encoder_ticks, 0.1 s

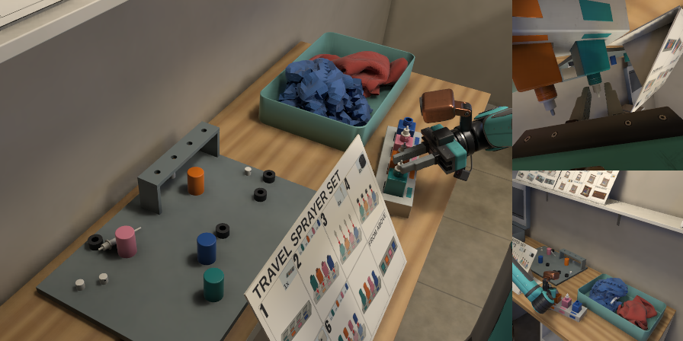R joints 65 3 121 58 105 -133, 413 -328 114, 54 80 -28, -83 56 1, 25. Base. Camera 78 595 824, 48 -61 -63, -75 -66 5
2791,2082,3430,2709,3240,539,25,0,0,2048

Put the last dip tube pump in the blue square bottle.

2791,2064,3409,2713,3256,573,25,0,0,2048
